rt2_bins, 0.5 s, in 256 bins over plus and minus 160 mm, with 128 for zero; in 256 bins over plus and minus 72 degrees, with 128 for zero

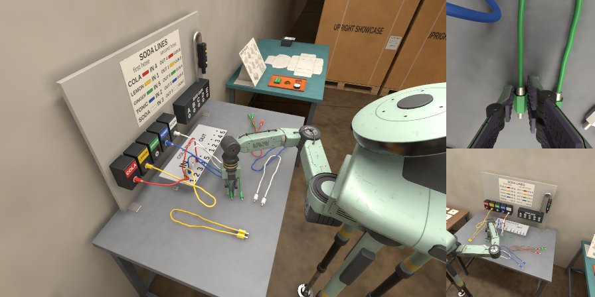R 610 -30 21, -10 12 -99, -78 -62 1, 17. Base. Camera 247 582 915, 41 -62 -66, -84 -54 -1

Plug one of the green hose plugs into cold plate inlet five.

0 129 122 173 129 118 134 255 128 128 128
